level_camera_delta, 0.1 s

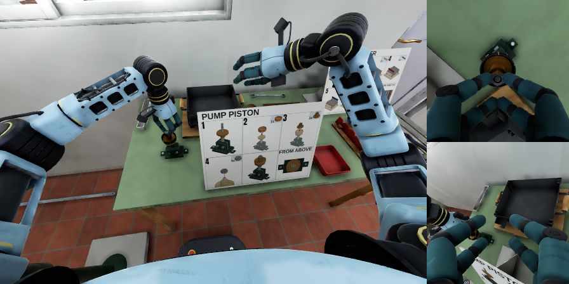R 87 233 420, -63 58 52, 77 44 46, 30, tips 19 -23 131, 19 23 131, -19 23 131, -19 -23 131. L -166 427 386, 0 100 0, -82 0 58, 12, tips 19 14 130, 19 -15 130, -19 -7 128, -19 6 128. Base. Camera 1375, 0 80 60, 100 0 0

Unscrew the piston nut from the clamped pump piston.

R500500500500500500501t500500500i500500500m500500500r500500500 L489500504500428500488t500492497i500513495m500504499r500497498 B500500500
